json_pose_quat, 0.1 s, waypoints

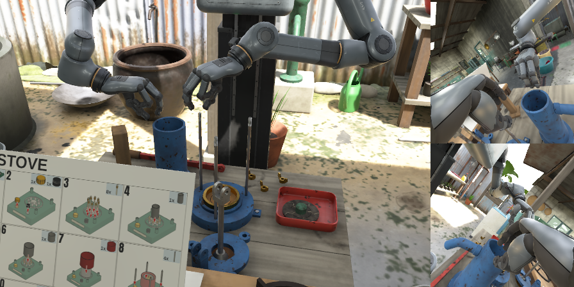R 402 -205 213, -3 49 -87, -5 87 49, 23, tips 17 27 124, 25 67 124, 6 66 124, -13 40 66. L 431 -70 263, 18 -31 -94, -65 68 -34, 34, tips 17 -21 123, 26 -72 125, 6 -72 125, -13 -40 66. Base. Camera 1312 126 685, -85 -15 -51, -17 98 0
{"right": {"position": [0.402, -0.205, 0.213], "rotation": [0.007, 0.026, -0.967, -0.253], "gripper": 0.023, "thumb": [0.017, 0.027, 0.124], "index": [0.025, 0.067, 0.124], "middle": [0.006, 0.066, 0.124], "ring": [-0.013, 0.040, 0.066]}, "left": {"position": [0.431, -0.070, 0.263], "rotation": [0.026, -0.361, 0.915, -0.178], "gripper": 0.034, "thumb": [0.017, -0.021, 0.123], "index": [0.026, -0.072, 0.125], "middle": [0.006, -0.072, 0.125], "ring": [-0.013, -0.040, 0.066]}, "base": [0.000, 0.000, 0.000]}

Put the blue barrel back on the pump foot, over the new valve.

{"right": {"rotation": [0.010, 0.022, -0.968, -0.248], "index": [0.026, 0.067, 0.124], "ring": [-0.013, 0.041, 0.065]}, "left": {"position": [0.425, -0.078, 0.254], "rotation": [0.025, -0.317, 0.929, -0.190], "index": [0.025, -0.072, 0.125]}}
